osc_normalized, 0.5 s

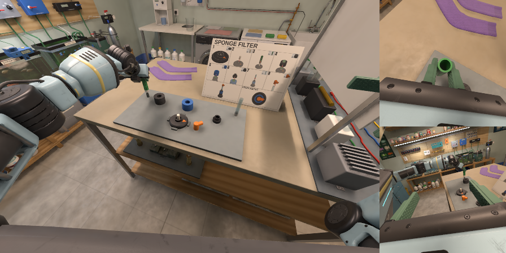R 359 -254 335, 40 91 -7, 92 -40 2, 110. L 823 276 122, 70 1 -72, 2 -100 0, 23. Camera 198 4 447, 67 3 -74, 5 -100 0

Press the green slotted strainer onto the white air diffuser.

[0.000, 0.000, 0.000, 0.000, 0.000, 0.000, -1.00, -0.397, -0.408, 0.170, 0.000, 0.008, -0.093, 1.00]
